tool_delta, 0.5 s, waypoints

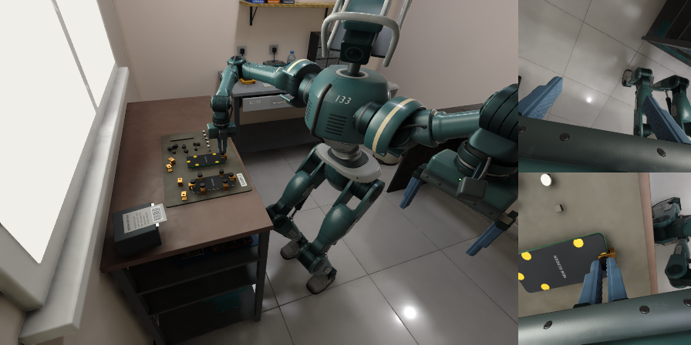R -134 593 891, -2 100 -1, 95 2 30, 8. L 331 331 288, 0 100 0, -54 0 84, 110. Base. Camera 649, 2 62 78, 100 -4 0

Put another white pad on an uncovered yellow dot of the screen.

R527487493498501500501 L502502500500500500500 B500500500
